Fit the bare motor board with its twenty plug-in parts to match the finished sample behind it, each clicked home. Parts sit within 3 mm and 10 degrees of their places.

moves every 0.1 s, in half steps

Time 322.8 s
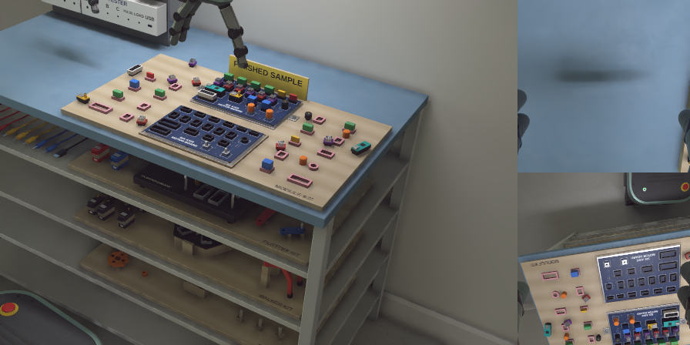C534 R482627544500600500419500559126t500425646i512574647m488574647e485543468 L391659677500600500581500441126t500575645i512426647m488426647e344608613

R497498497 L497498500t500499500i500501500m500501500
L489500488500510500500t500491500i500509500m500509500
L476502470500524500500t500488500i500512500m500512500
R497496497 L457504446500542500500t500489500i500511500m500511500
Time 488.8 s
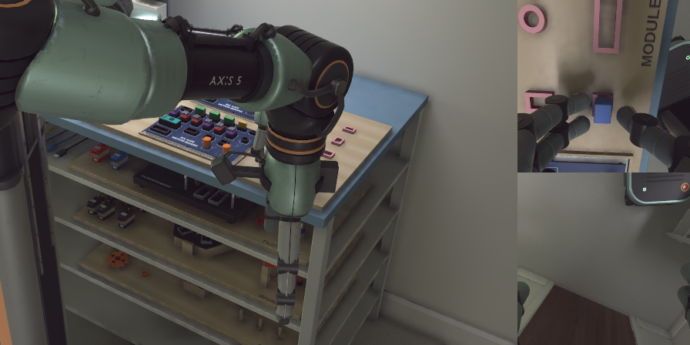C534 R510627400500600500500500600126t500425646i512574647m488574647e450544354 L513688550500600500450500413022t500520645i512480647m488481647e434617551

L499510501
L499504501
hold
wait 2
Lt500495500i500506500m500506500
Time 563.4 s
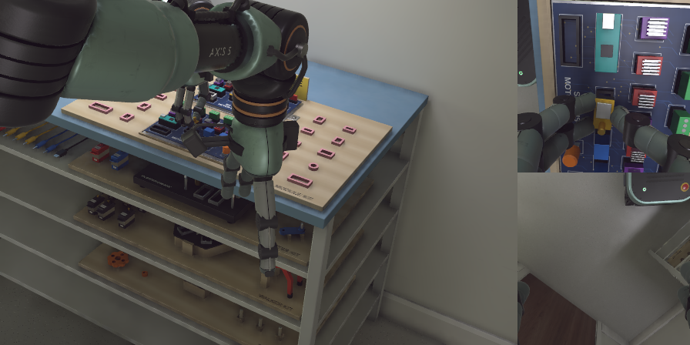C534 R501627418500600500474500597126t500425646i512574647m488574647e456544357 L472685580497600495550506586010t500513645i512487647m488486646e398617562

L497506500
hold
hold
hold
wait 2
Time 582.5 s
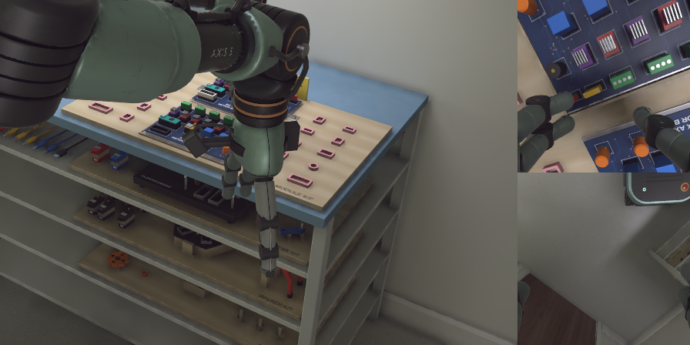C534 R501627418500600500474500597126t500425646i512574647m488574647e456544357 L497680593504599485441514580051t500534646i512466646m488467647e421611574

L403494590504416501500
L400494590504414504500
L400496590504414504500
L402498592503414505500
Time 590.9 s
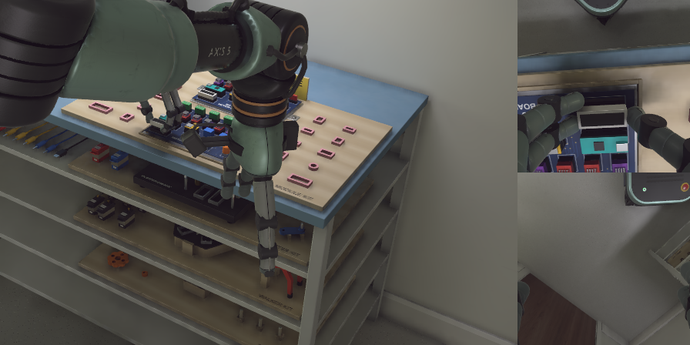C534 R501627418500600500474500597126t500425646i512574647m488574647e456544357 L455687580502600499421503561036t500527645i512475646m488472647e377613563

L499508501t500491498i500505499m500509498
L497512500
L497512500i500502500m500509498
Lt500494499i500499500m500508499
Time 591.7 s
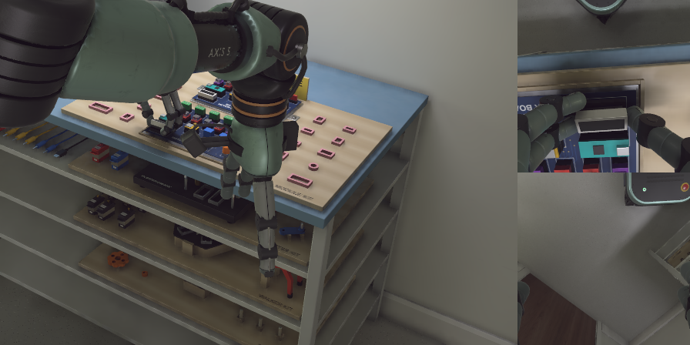C534 R501627418500600500474500597126t500425646i512574647m488574647e456544357 L455688580503600499421503561035t500527646i512477646m488472647e377614563

L497496500500500500500i500499500m500504499
L499492501t500499500i500498500
L497490500t500498500
L499492501t500496499i500500499m500506499
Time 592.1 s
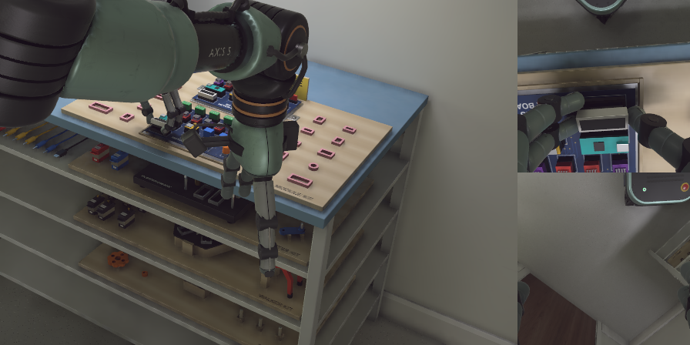C534 R501627418500600500474500597126t500425646i512574647m488574647e456544357 L455687580503600499421503561037t500528646i512475646m488473647e377613563

Lt500494498i500502499
hold
L497498500t500494499i500502500m500507499
Lt500494499i500502500m500508498
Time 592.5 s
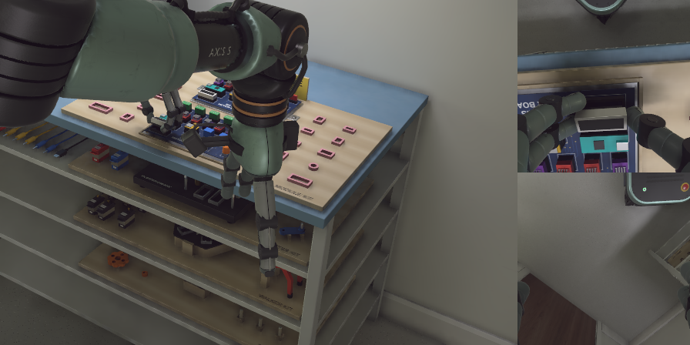C534 R501627418500600500474500597126t500425646i512574647m488574647e456544357 L455687580503600499421503561035t500526645i512477646m488472647e377613563

L497494500
L499484501t500495499m500507499
L499476501t500497499i500499500m500506499
L499470501t500498499m500505499
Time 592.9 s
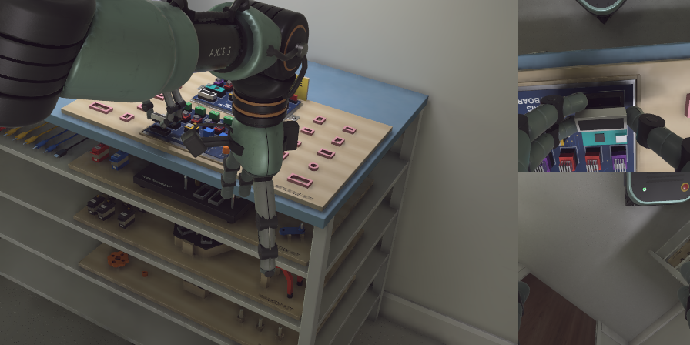C534 R501627418500600500474500597126t500425646i512574647m488574647e456544357 L455683580503600499421503561034t500526645i512478646m488472647e377613564

L496472504501492499500i500498501m500505499
L492480509504476498500t500498500i500498501
L487490515505454497500t500496499i500499500m500506498
L483494522508434497500i500501499m500507498
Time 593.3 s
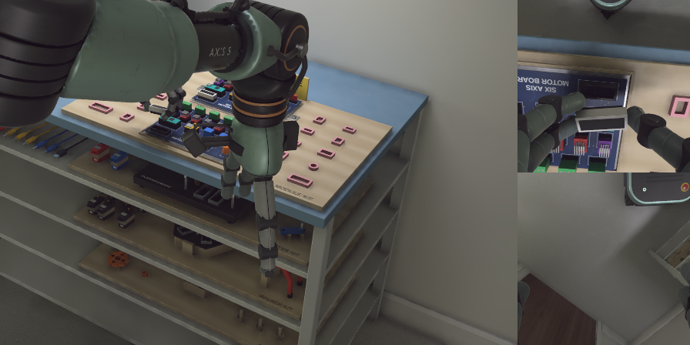C534 R501627418500600500474500597126t500425646i512574647m488574647e456544357 L454680582504600503409502542036t500527645i512476646m488473647e374612566

L480496528513418498500m500506499
L479496532516408501500t500495499i500501500m500506499
L479498532514404502500t500494499i500501500m500507499
L479500532516402503500m500508498
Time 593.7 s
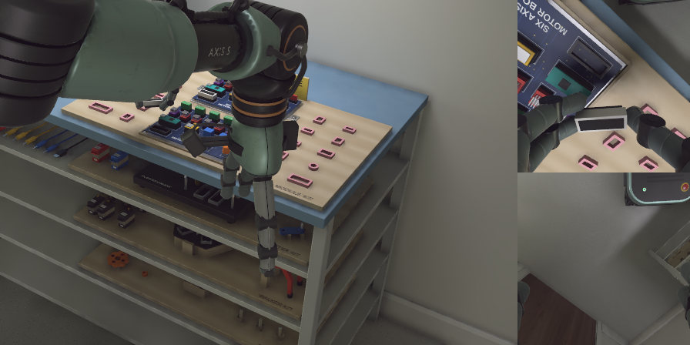C534 R501627418500600500474500597126t500425646i512574647m488574647e456544357 L449680589498599514402501479034t500526645i512477646m488472647e373611566

L479504532516406506500
L482508532512410508500t500496499m500506499
L485514529509424508500t500497499i500499500
L487520523507440507500t500498499m500505499
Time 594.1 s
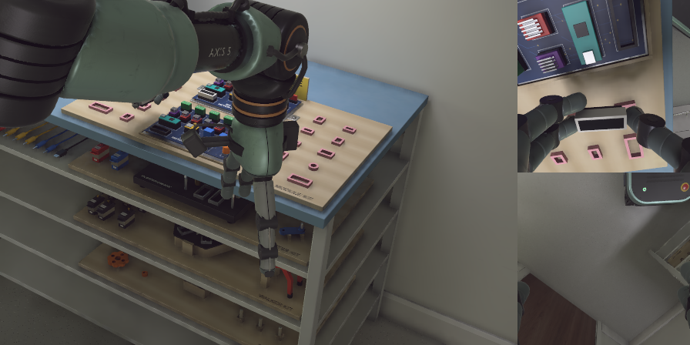C534 R501627418500600500474500597126t500425646i512574647m488574647e456544357 L446682595483597516430500429035t500527646i512477646m488472647e378612568

L491530513504462504500t500498500i500498501m500505499
L495536506
L497534500500496500500t500495499i500501500m500507498
L499524499t500495499i500501500
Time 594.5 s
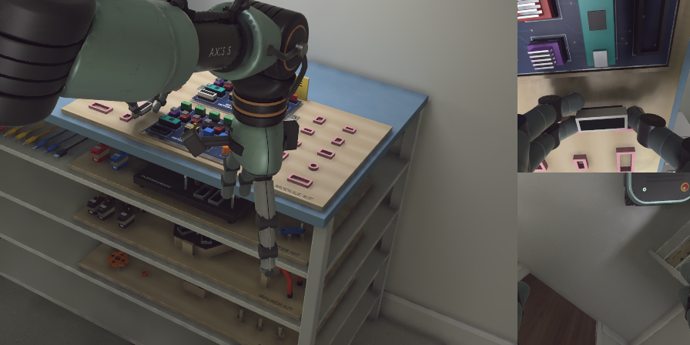C534 R501627418500600500474500597126t500425646i512574647m488574647e456544357 L445689596480597515439499421035t500527646i512476646m488473647e382613568

L497516500t500496499m500505499
L497510500t500497499i500499500
Lt500498499m500504499
hold
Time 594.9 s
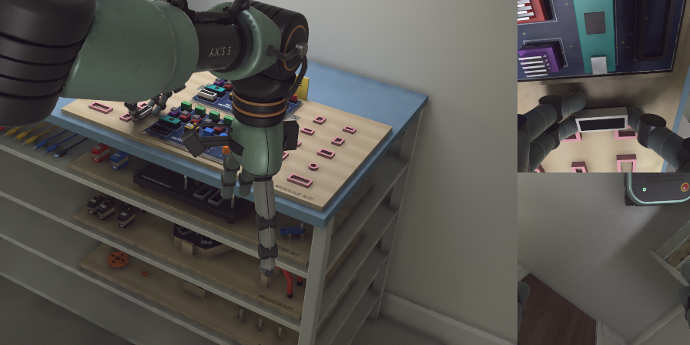C534 R501627418500600500474500597126t500425646i512574647m488574647e456544357 L445691596480597515439500421036t500527646i512476646m488473647e382614567

hold
Lt500495499i500501500m500506499
Lt500492498i500503499m500508498
Lt500496499i500502499m500504499
Lt500501500i500499500m500500501
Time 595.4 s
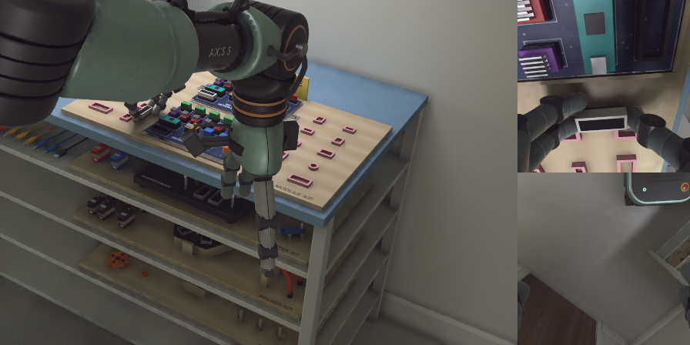C534 R501627418500600500474500597126t500425646i512574647m488574647e456544357 L445691596480597515439500421035t500527645i512478645m488472647e382614567

Lt500503500i500497501m500499500
Lt500504500i500495501m500497500
Lt500505500i500494500m500496499
Li500495500
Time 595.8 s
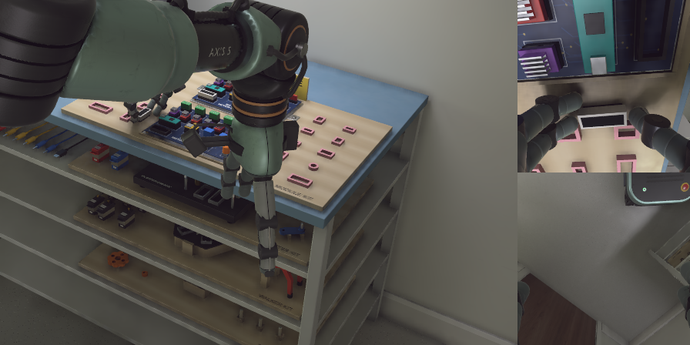C534 R501627418500600500474500597126t500425646i512574647m488574647e456544357 L445691596480597515439500421043t500531645i512473646m488469647e382614567

Li500496500m500498500
L499500501i500496500
L499496501
L499488501
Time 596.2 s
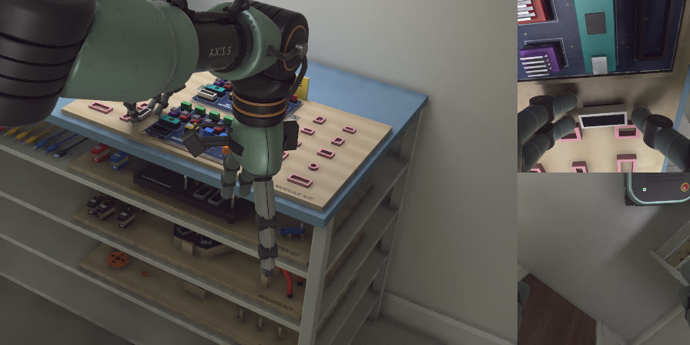C534 R501627418500600500474500597126t500425646i512574647m488574647e456544357 L445690596480597515439500421047t500533645i512469646m488468647e382614567

L497476500
L497464500
L497466500
L499480501
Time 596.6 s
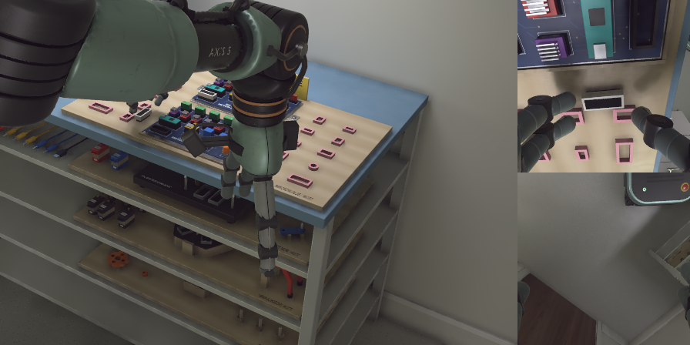C534 R501627418500600500474500597126t500425646i512574647m488574647e456544357 L445684596480597515439500421048t500533645i512468646m488468647e381613569

hold
hold
hold
L497498500499516499500
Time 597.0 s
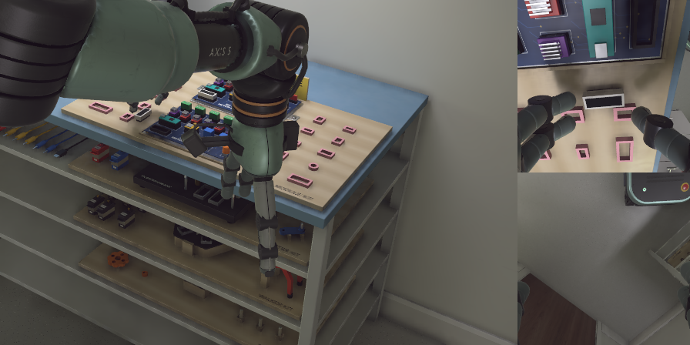C534 R501627418500600500474500597126t500425646i512574647m488574647e456544357 L445684596480597515438500421048t500533645i512468646m488468647e381613569

L497498500497536497500
L494498500496558496500
L494498500496574496500
L495498503494588495500
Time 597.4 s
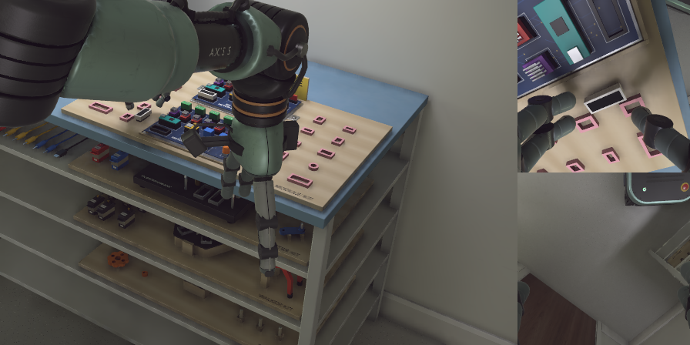C534 R501627418500600500474500597126t500425646i512574647m488574647e456544357 L445684596490598519411500455048t500533645i512468646m488468647e375611569

L495498503493594496500
L495500503491598498500
L496500502492598500500
L496498502492598500500
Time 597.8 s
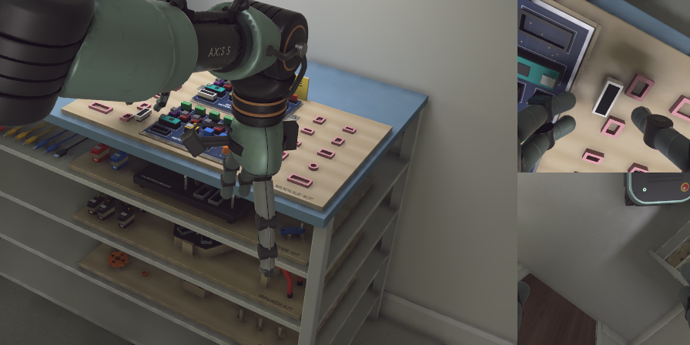C534 R501627418500600500474500597126t500425646i512574647m488574647e456544357 L445684596503599515402500522048t500533645i512468646m488468647e367607574

L496498502492598503500
L496498504493598505500
L497500503493598505500
L497500503495600506500
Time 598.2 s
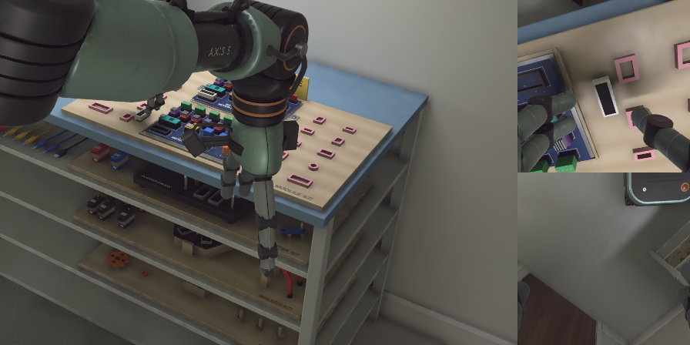C534 R501627418500600500474500597126t500425646i512574647m488574647e456544357 L444684597508600506439500579048t500533645i512468646m488468647e365602581

L497500503495598506500
L497500503496598507500
L497502503498598509500
L499502501500594508500
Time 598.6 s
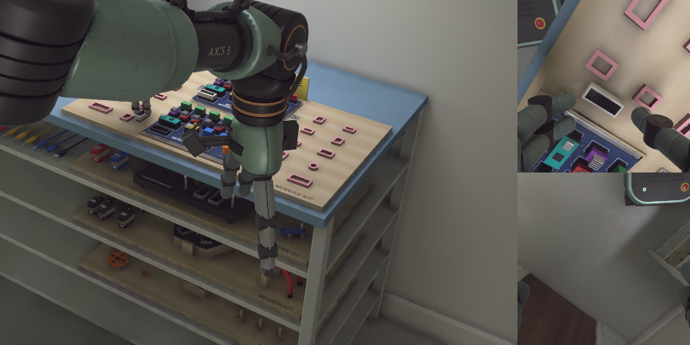C534 R501627418500600500474500597126t500425646i512574647m488574647e456544357 L444684597504600500503500600048t500533645i512468646m488468647e366601584

L500504500502588507500
L497506500500568506500
L499506501502548504500
L499504501501528501500
